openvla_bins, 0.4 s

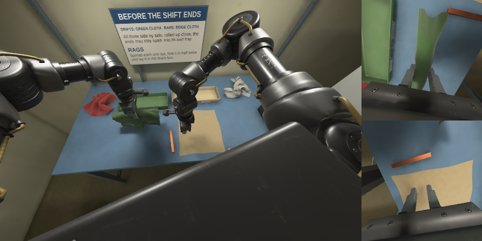R 18 46 644, 0 54 84, -10 -84 53, 26. L -243 -36 654, 0 54 84, 10 84 -54, 33. Base. Head -23 57. Camera 669, 0 -54 -84

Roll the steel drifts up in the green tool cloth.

128 128 128 128 128 128 59 128 128 128 128 128 128 54 128 128 128 128 128
